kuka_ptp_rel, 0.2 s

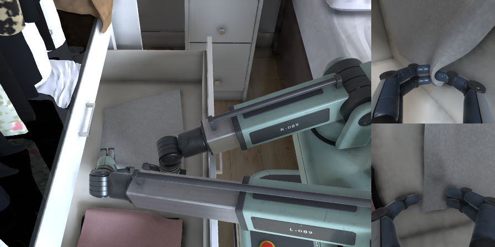R joints -11 73 56 -5 -73 111, 503 -104 348, 2 -9 -100, -15 -99 8, 45, tips 0 -32 130, 12 31 130, -12 31 130. L joints -16 74 250 46 -59 -88, 705 -175 371, 14 -68 -72, -3 72 -69, 4, tips 0 11 129, 12 -11 130, -12 -10 131. Torso joints 219. Camera 437 457 1383, 2 -62 -78, -100 -2 -1

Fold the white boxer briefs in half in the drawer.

R: PTP_REL {A1 0.03, A2 -0.09, A3 0.3, A4 0.00, A5 0.09, A6 -0.02}
L: GRIP(0.5)
